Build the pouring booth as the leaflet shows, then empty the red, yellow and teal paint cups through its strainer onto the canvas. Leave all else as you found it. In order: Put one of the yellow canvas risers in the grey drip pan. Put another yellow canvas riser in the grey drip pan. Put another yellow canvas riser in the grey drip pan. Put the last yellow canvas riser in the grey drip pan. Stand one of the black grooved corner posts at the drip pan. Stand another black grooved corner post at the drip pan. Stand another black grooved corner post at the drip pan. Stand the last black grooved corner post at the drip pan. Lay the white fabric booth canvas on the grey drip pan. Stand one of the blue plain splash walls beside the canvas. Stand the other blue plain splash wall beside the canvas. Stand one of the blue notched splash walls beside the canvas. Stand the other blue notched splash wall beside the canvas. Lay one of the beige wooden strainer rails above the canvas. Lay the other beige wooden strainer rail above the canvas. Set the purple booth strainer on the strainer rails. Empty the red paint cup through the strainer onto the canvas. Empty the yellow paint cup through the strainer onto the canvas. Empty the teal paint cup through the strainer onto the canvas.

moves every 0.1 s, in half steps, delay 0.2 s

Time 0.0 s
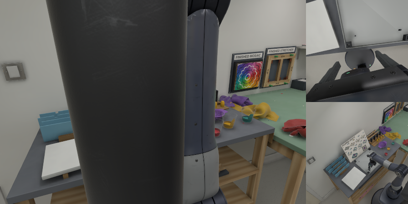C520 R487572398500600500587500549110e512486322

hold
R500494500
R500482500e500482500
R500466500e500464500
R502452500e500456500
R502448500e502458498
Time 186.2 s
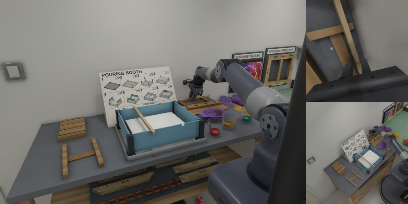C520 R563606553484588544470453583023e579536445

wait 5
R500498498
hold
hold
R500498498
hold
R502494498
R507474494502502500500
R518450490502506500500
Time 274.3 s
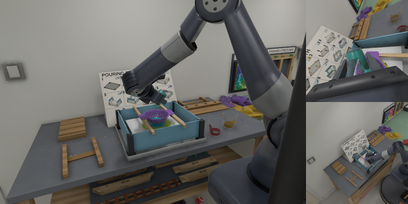C520 R505566447540551576571535439058e540480376

hold
hold
hold
hold
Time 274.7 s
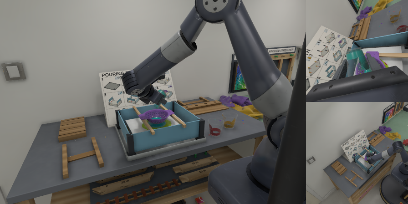C520 R505566447540551576571535439058e540480376

hold
hold
hold
hold
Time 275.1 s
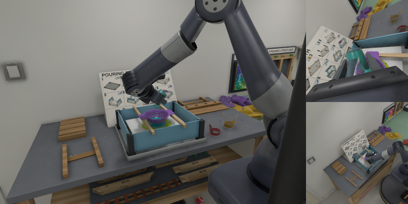C520 R505566447540551576571535439058e540480376

hold
hold
hold
hold
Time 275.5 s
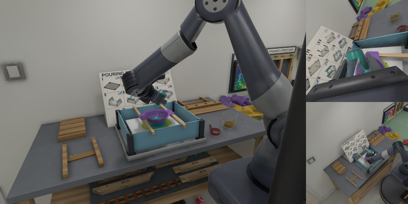C520 R505566447540551576571535439058e540480376

hold
hold
R507502503494500509500
R511504506486500519500
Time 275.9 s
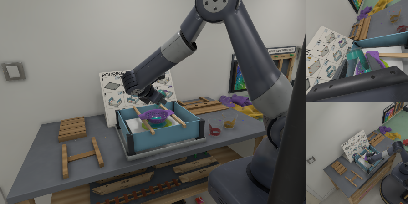C520 R505566447540551576571535439058e540480376

R514506509481500526500
R514508509479500529500
R514508507479500529500
R513508505481500526500
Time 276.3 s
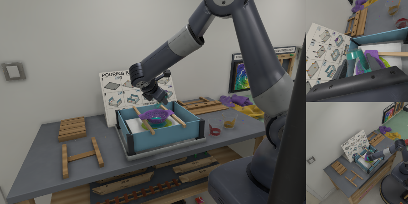C520 R507568448532564570565539435058e546477376

R511510506481500528500
R512510508480500531500
R512510508478500531500
R511512506478500531500
